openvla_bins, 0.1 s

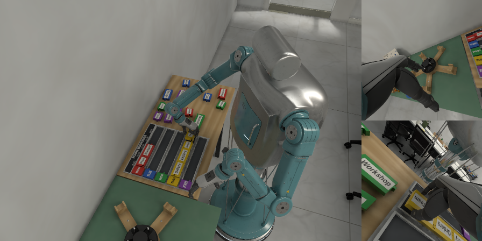R 60 81 1794, 2 66 75, 94 23 -23, 29, tips 15 17 124, 15 76 125, 7 45 63. L 99 287 1251, 2 66 75, 96 -22 18, 96, tips 15 12 123, 21 -106 124, 4 -106 125. Base. Camera 1450, -2 -66 -75

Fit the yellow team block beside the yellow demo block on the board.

128 128 128 128 128 129 37 128 128 128 128 128 128 128 128 128 128 128 128 128 128 128 255 128 128 128 128 128 128 128 128 128 128 128 128
